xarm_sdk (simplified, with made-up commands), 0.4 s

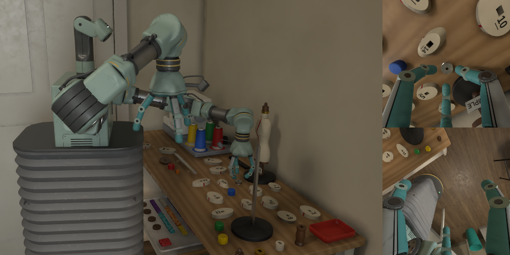R 278 -420 397, 0 0 -100, -71 -71 0, 142, tips 0 -82 147, 71 41 147, -71 41 147. L 614 70 42, -1 1 -100, -9 100 1, 42, tips 0 29 147, 25 -15 146, -25 -14 146. Base. Camera 206 -1383 696, 13 95 -29, 99 -13 3
right.set_servo_cartesian([278.2, -420.2, 397.2, -179.9, 0.0, -45.0])
right.set_gripper_position(850)
right.move_thumb(0.0, -81.9, 146.7)
right.move_index(70.7, 40.8, 146.7)
right.move_middle(-70.7, 40.8, 146.7)
left.set_servo_cartesian([614.0, 69.9, 42.3, 179.7, -0.3, -174.8])
left.set_gripper_position(252)
left.move_thumb(0.0, 28.9, 146.5)
left.move_index(25.5, -14.7, 146.4)
left.move_middle(-24.9, -14.4, 146.2)
base.move(0.0, 0.0, 0.0)

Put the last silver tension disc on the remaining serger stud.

right.set_servo_cartesian([278.3, -420.1, 397.3, -179.9, 0.0, -45.0])
right.move_thumb(0.0, -81.8, 146.7)
right.move_index(70.7, 40.8, 146.8)
right.move_middle(-70.7, 40.8, 146.8)
left.set_servo_cartesian([613.4, 72.6, 12.7, 179.7, -0.4, -174.8])
left.set_gripper_position(251)
left.move_thumb(0.0, 29.5, 146.6)
left.move_index(26.0, -14.8, 146.7)
left.move_middle(-25.4, -14.4, 146.3)
